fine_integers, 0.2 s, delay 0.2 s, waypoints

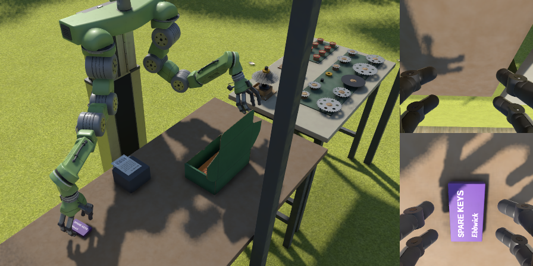R 387 -631 818, 0 0 -100, 17 -99 0, 70, tips 18 -43 147, 18 43 146, -18 43 147, -18 -43 147. L 538 302 924, 56 1 -83, -1 100 0, 65, tips 18 40 146, 18 -40 147, -18 -40 146, -18 41 147. Base. Camera 1311 -1050 2002, -49 60 -63, 77 64 1
38686,-63107,81770,-31267,-2706,40,7013,1850,-4323,14668,1842,4290,14649,-1842,4281,14671,-1842,-4276,14658,53822,30223,92402,-110,25496,69,6482,1814,4036,14626,1842,-4046,14653,-1842,-4049,14648,-1842,4057,14664,0,0,0

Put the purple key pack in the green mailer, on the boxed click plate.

38673,-63068,81401,-31272,-2812,55,6255,1850,-4026,14668,1842,3942,14649,-1842,3933,14671,-1842,-3927,14658,53819,30250,92399,-117,25495,48,6499,1815,4057,14627,1842,-3984,14658,-1842,-3986,14652,-1842,4024,14668,-71,65,2
